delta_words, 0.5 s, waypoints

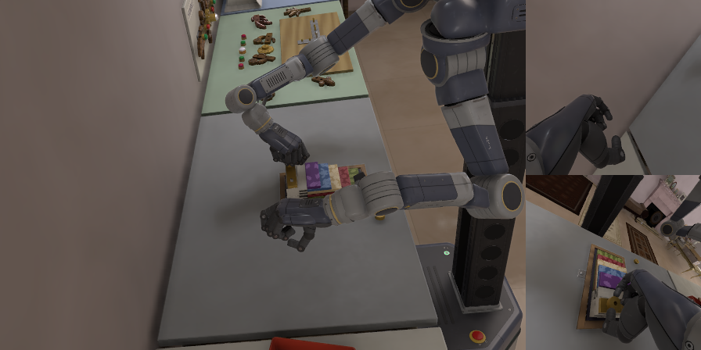R -43 880 1205, 0 100 0, 91 1 -40, 12, tips 18 28 106, 18 65 108, 7 44 71, -10 40 64, -21 39 57. L -73 752 774, -54 84 -9, 82 49 -30, 18, tips 17 -24 107, 17 -70 108, 6 -44 74, -10 -40 66, -21 -39 60. Base. Camera 944, -8 60 80, 99 14 0

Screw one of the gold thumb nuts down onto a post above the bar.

R right 1 down 1 cw 53 close 12t501508497i501492497m500500494r500500495l500500496 L right 0 open 1t500500500i500500499m500500499r500500500l500500500 B500500500
